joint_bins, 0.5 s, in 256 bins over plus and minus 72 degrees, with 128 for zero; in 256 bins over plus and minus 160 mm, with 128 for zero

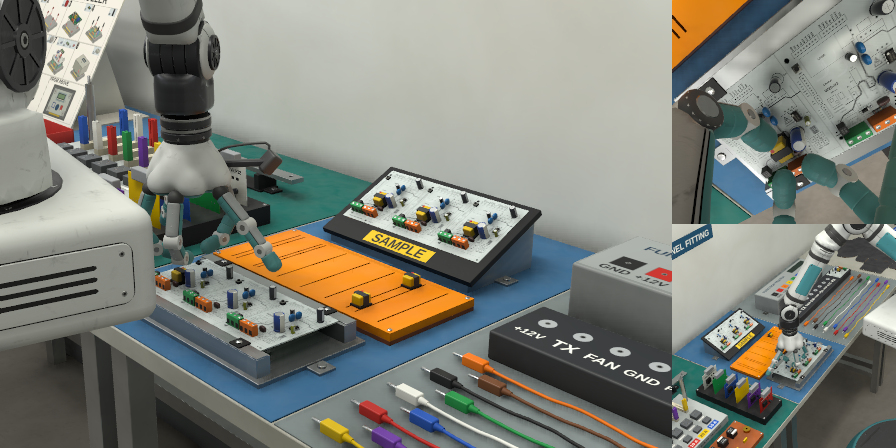R joints -48 40 111 -1 30 -142, 387 361 46, 0 -2 -100, -98 -19 0, 27, tips 0 -22 132, 112 -36 129, 13 17 132, -12 17 132, -113 -37 129. Torso joints 736. Base. Camera -56 -691 488, 50 80 -33, 85 -52 1

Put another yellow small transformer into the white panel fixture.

145 133 117 128 133 110 46 128 128 128 128 128 128 128 128 128 128 128 128 128 128 128 128 128 128 128
